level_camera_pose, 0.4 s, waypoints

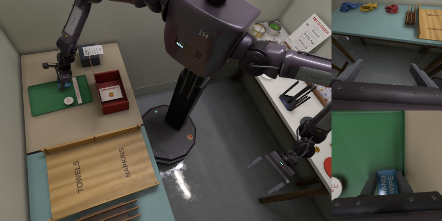R -463 1056 701, -35 92 -18, -47 0 88, 44. L 527 831 159, -66 59 -47, -50 12 86, 110. Base. Camera 1077, 13 87 48, 99 -15 0
R384764425465592482453500588044 L632708290434559453450512586110 B500500500

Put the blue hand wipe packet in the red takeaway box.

R386751431465592482454500589031 L632708290434559453450513586110
